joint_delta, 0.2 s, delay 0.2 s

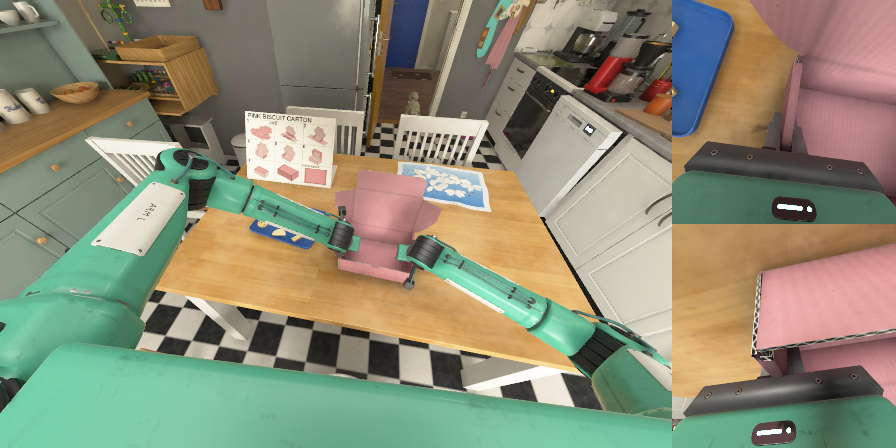R joints 38 40 -63 108 22 -79 69, 581 -200 24, 50 -7 -86, 13 99 -1, 10. L joints 84 16 -122 96 43 -56 97, 610 28 25, 50 -6 -86, -13 -99 0, 10. Torso joints 657. Base. Head 6 49. Camera 125 9 686, 66 7 -75, 11 -99 0

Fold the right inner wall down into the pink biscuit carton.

R494495492486486512503520 L486496494488480509505523 T497 B500500500 E499500
